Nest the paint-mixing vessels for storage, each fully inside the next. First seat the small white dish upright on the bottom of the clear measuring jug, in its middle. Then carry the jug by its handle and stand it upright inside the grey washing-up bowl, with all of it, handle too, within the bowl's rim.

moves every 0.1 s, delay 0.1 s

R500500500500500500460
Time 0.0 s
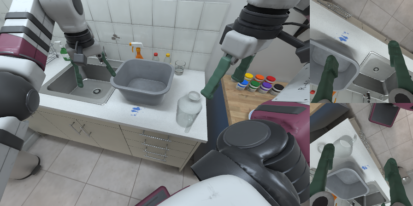C549 R542552309500600500414500448100e594525306 L448571340500600500414500449100e439534284

R498505506500502500460
R495514516500506501460
R494522527500509502500
R494529536501512502500e501515505
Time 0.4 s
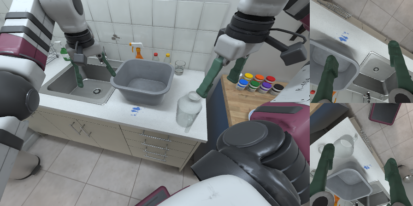C549 R541556314499600500411499454099e594527307 L448571340500600500414500449100e439534284

R498533540502514502460e504506499
R502532540503515501460e500522508
R504531538503516501460
R505531538503518501460
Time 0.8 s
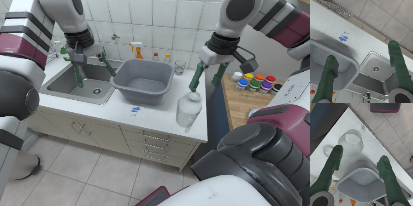C549 R541571330497600502404497474067e595535310 L448571340500600500414500448100e439534284

R507531537502518500466
R508530535502518500500
R509528534502518500500
R509527532502518500500
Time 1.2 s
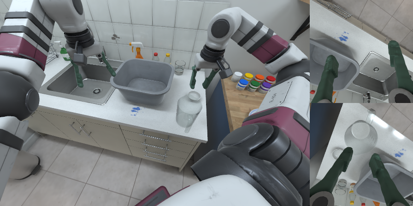C549 R545584346497600504400497501031e593549314 L448571340500600500414500448100e439534284

R510527531502518500500
R511527531502518499500
R512527530501518499500
R512526530501518499500
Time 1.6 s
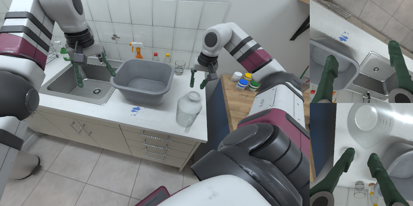C549 R549597360499600505404497528028e590560317 L448571340500600500414500448100e439534284

R512526529502518499500
R513526529503518499500
R513525528502518499500
R513525526502518498500
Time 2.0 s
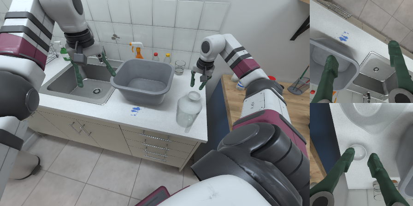C549 R556609373502600506415498553028e585568319 L448571340500600500414500448100e439534284

R512526525502518498500
R512526524502518498500
R511526522502518498500
R510525520503518498500
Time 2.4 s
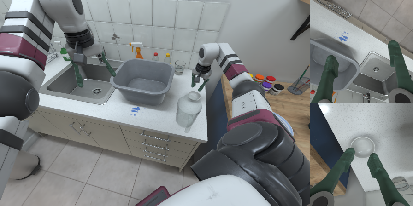C549 R561621383506600506433499574028e577572323 L448571340500600500414500448100e439534284

R508525517502518498500
R506525513502518498500
R504522508501516498500
R502518505501512498500
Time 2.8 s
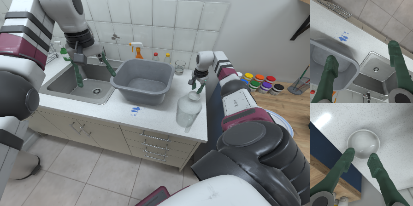C549 R565632389510599505455500589028e569574327 L448571340500600500414500448100e439534284

R500511502501508499500
R500504501
hold
hold
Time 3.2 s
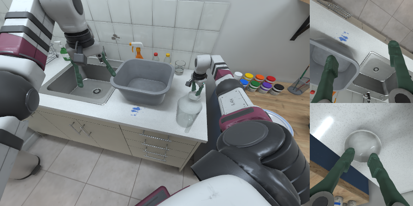C549 R565637390512599505464500593028e565574329 L448571340500600500414500448100e439534284

R500501499
R498508498
R497516497
R498519498
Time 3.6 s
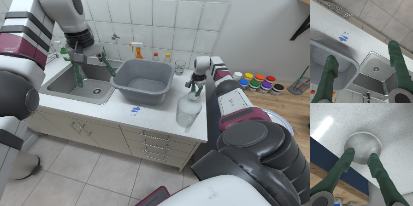C549 R565639390512599505464500593028e565575328 L448571340500600500414500448100e439534284

R499517499500500500528
R499509500
R500502500
hold
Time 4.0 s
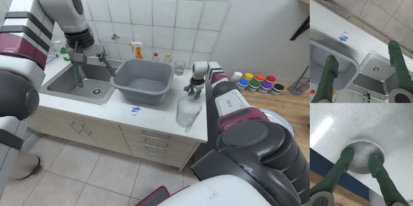C549 R564645389512599505464500593032e563577328 L448571340500600500414500448100e439534284

hold
hold
hold
hold
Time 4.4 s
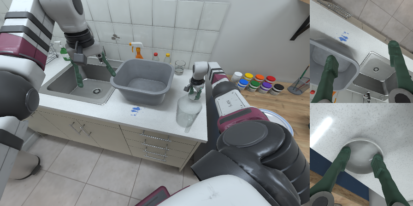C549 R564645389512599505464500593044e563577328 L448571340500600500414500448100e439534284

hold
hold
hold
hold
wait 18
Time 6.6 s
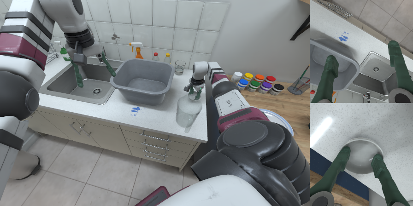C549 R564645389512599505464500593045e563577328 L448571340500600500414500448100e439534284

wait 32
R500498500
R500491499500504500500
R500481498501509500500
R500473494501513500500
R499468489500516501500
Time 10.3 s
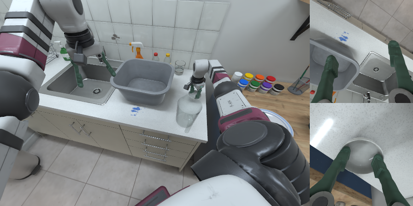C549 R564641389512599505470499596045e565577328 L448571340500600500414500448100e439534284

R498465485500517502500
R497465481500517501500
R497466478500518501500
R496467477500518502500
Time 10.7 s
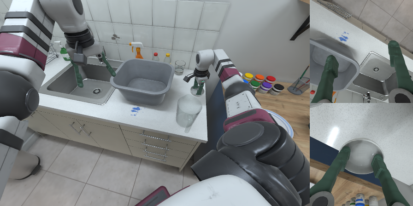C549 R563626383512599503495498600045e573575324 L448571340500600500414500448100e439534284

R494468476500517502500
R493470475500517502500
R492473474500517503500
R490476474501517503500
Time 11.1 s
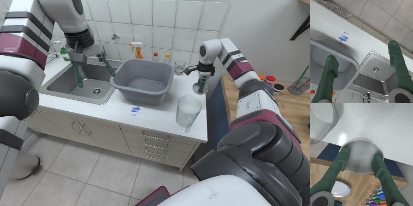C549 R561612373510600501521497598045e582570320 L448571340500600499414500448100e439534284

R487481475501516503500
R485486474500516503500
R482491474500516503500
R480495474500515503500
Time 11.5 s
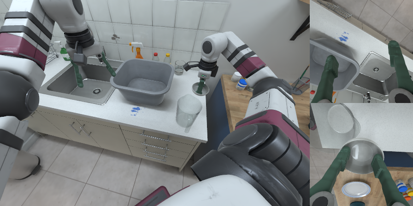C549 R555604362506600502545496589045e588565317 L448571340500600500414500448100e439534284

R479499474500514503500
R480502476501514503500
R483503480501512503500
R487503485500509503500
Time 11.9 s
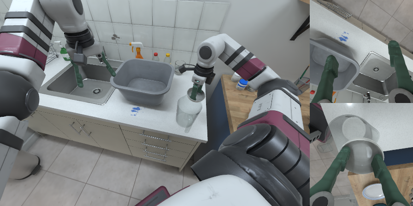C549 R547603351503600502563496577045e591565315 L448571340500600500414500448100e439534284

R492502492
hold
R500499500
hold
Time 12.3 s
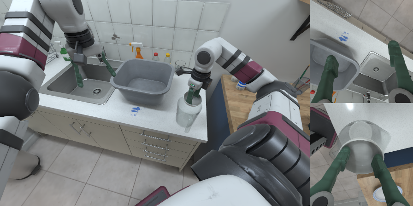C549 R543604347501600503569497572045e590566315 L448571340500600500414500448100e439534284

hold
R500500499
hold
hold
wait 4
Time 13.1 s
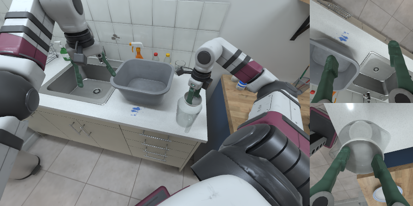C549 R543604346501600502569498572045e591566314 L448571340500600500414500448100e439534284

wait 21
R499511500499500499500
R499523499498500499500
R499531499497500499500
R500536500497500498500
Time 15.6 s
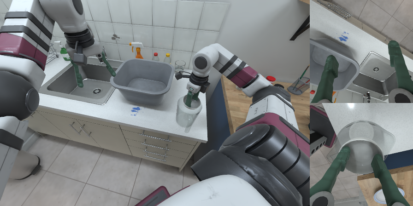C549 R543611346502600500569499572045e589570314 L448571340500600500414500448100e439534284

R501539499497500497500
R500538499497500498500
R500533499
R500528499
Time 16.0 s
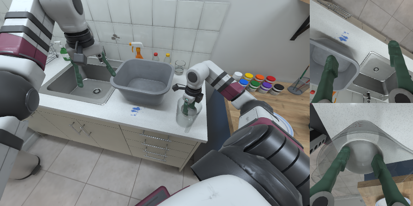C549 R543628346505600495569500572045e585584311 L448571340500600500414500448100e439534284

R500522500
R500517500
R499513500
R499512499
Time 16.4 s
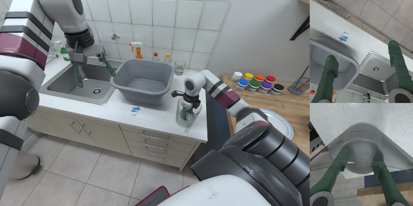C549 R543638346505600495569500572045e583590308 L448571340500600500414500448100e439534284

R500511500
R500509500
R500508499
R500507499
